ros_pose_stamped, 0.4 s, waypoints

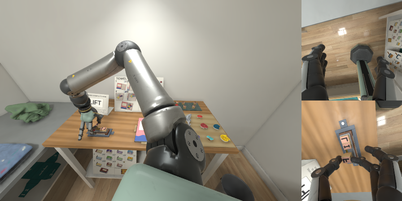R 560 -395 79, 3 -10 -100, -10 99 -10, 20, tips 0 -33 145, 23 41 147, 0 4 139, -23 102 130. L 553 278 264, 0 0 -100, 0 -100 0, 126, tips 0 76 145, 23 -74 147, 0 -74 147, -23 -74 147. Base. Head -71 33. Camera 85 -85 567, 27 -79 -55, -95 -32 0
right_pose: {position: {x: 0.5603, y: -0.3953, z: 0.0790}, orientation: {x: -0.051, y: 0.997, z: -0.048, w: 0.011}}
right_gripper: {position: 0.0197}
right_thumb: {thumb_x: 0.0000, thumb_y: -0.0331, thumb_z: 0.1455}
right_index: {index_x: 0.0230, index_y: 0.0406, index_z: 0.1466}
right_middle: {middle_x: 0.0000, middle_y: 0.0043, middle_z: 0.1395}
right_ring: {ring_x: -0.0230, ring_y: 0.1021, ring_z: 0.1297}
left_pose: {position: {x: 0.5526, y: 0.2777, z: 0.2636}, orientation: {x: -1.000, y: 0.000, z: 0.001, w: 0.000}}
left_gripper: {position: 0.1261}
left_thumb: {thumb_x: 0.0000, thumb_y: 0.0757, thumb_z: 0.1449}
left_index: {index_x: 0.0230, index_y: -0.0740, index_z: 0.1465}
left_middle: {middle_x: 0.0000, middle_y: -0.0740, middle_z: 0.1465}
left_ring: {ring_x: -0.0230, ring_y: -0.0740, ring_z: 0.1465}
base: {forward: 0.0000, left: 0.0000, turn_left: 0.000}
head: {pan: -1.240, tilt: 0.575}

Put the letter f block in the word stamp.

right_pose: {position: {x: 0.5597, y: -0.3953, z: 0.0767}, orientation: {x: -0.055, y: 0.997, z: -0.058, w: 0.015}}
right_gripper: {position: 0.0052}
right_thumb: {thumb_x: 0.0000, thumb_y: -0.0264, thumb_z: 0.1443}
right_index: {index_x: 0.0230, index_y: 0.0409, index_z: 0.1467}
right_middle: {middle_x: 0.0000, middle_y: -0.0012, middle_z: 0.1368}
right_ring: {ring_x: -0.0230, ring_y: 0.1040, ring_z: 0.1277}
left_pose: {position: {x: 0.5526, y: 0.2778, z: 0.2635}, orientation: {x: -1.000, y: 0.000, z: 0.000, w: 0.000}}
base: {forward: 0.0000, left: -0.0001, turn_left: 0.000}
